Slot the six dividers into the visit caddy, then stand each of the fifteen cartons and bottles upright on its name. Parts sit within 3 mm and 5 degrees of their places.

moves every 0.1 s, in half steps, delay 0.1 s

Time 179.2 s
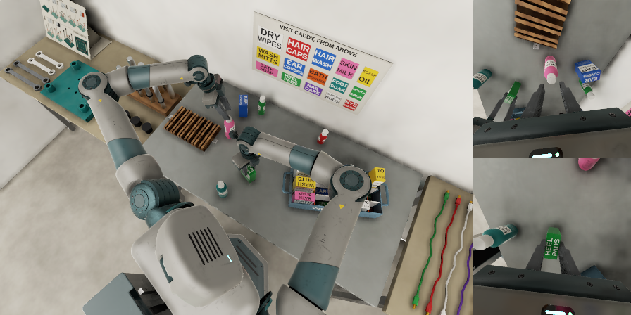C564 R503752360500600500580500560032e571669311 L481725414534594495513500599040e377663394

R503452495
R519422488502494500500
R540406481502488500500
R566404467500480500500
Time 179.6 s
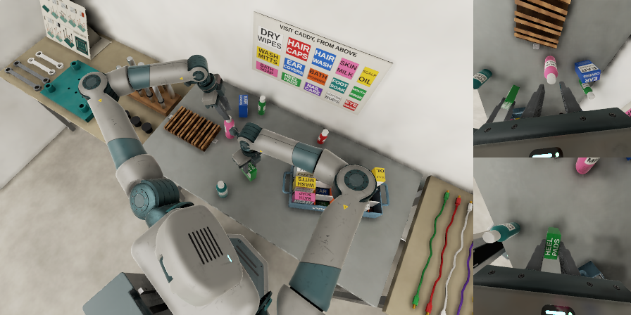C564 R506741358500600500578500562032e574662308 L481726414534594495513500599040e377663394

R586414460500474500500
R599422453498470500500
R603426452500470500500
R603428452498470500500
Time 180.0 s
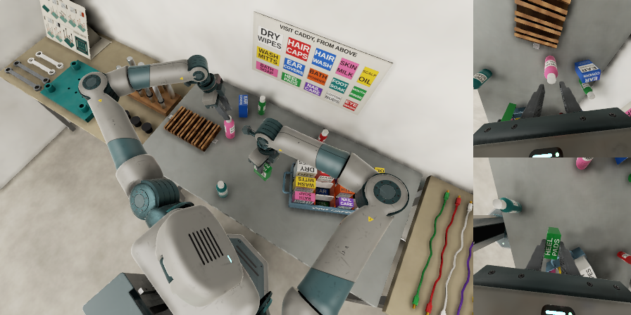C564 R522727351500600500567500574032e587654297 L482725414534594495513500599040e377663394

R605430450500468500500
R610440449498468500500
R615456446498466500500
R619474445498464500500
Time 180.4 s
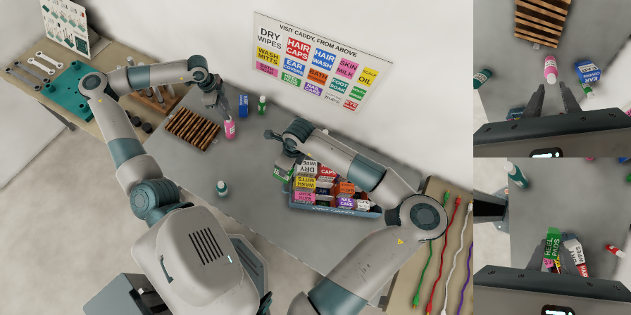C564 R541717343500600500551500586032e601650282 L481725414534594495513500599040e377663394

R621488444500464500500
R621496444500464500500e562514402
R622500442500464498500
R617512445499464498500
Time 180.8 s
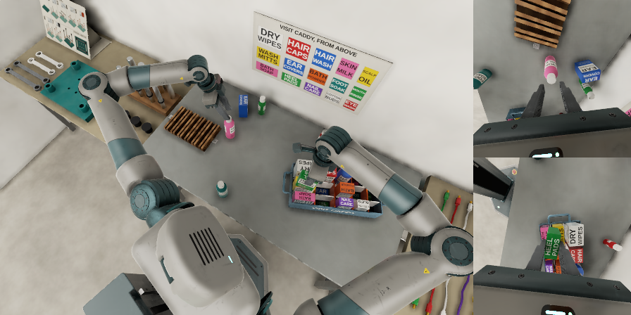C564 R562715334499600500531500595032e612652265 L482725414534594495513500599040e377663394

R610526449499466498500
R584554461500474500500 L500498498
R556572473500484500500
R529572483500492500500
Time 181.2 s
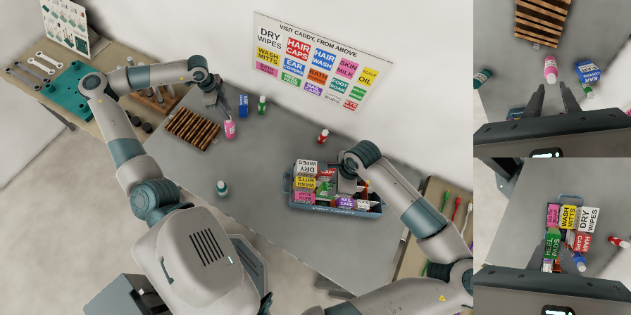C564 R578723327499600500515500599032e619660252 L482725414534594495513500599040e377663394

R513556491
R505534495500498498500
R501520496
R500508498
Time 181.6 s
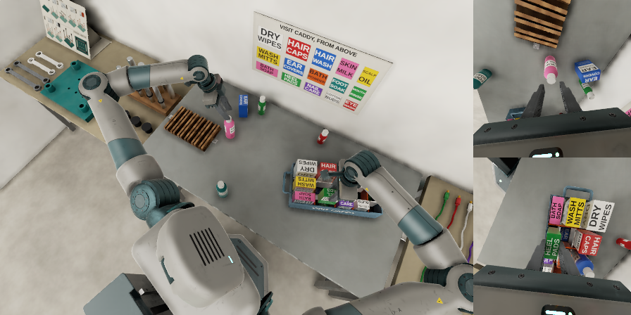C564 R580731326500600500513500599032e620665251 L481726414534594495513500599040e377663394

hold
hold
hold
R501514496
R503532497
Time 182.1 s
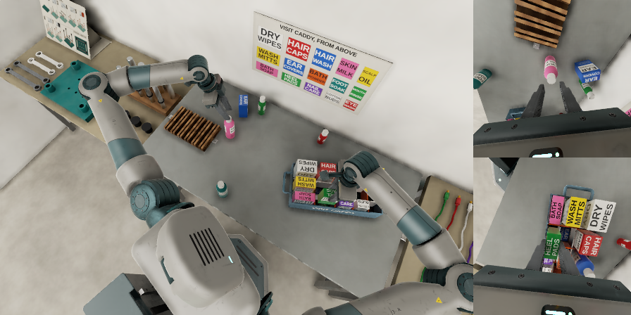C564 R580732326500600500513500599032e620665251 L482725414534594495513500599040e377663394

R503560497e502530499
R503576497 L501500496
R501578496 L501512496
R499568496 L501526496
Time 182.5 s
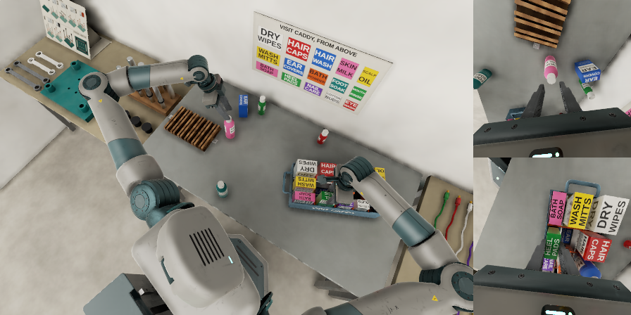C564 R581744326500600500513500599032e620671251 L482726414534594495513500599040e377664394

R499546498 L499542496
R499530498 L499550496500500500497
L499542498
L499528498500500498497
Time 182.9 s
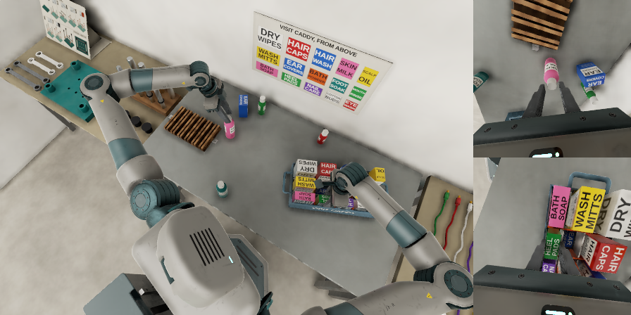C564 R580751326500600500513500599032e620676251 L482734414533594495513501599037e377665394

L500512498
L499504496500500500497
hold
R500500498500500500513 L500496498502500500497
